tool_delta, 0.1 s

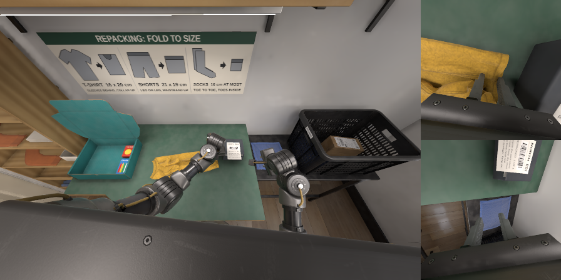R 266 628 319, 9 88 46, -27 -43 86, 35. L 18 752 407, -5 99 14, 99 3 10, 28. Base. Head 6 54. Camera 769, 0 81 58, 100 0 0

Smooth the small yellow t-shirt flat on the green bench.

R500500500 L500498502500500500498 B500500500 E501500
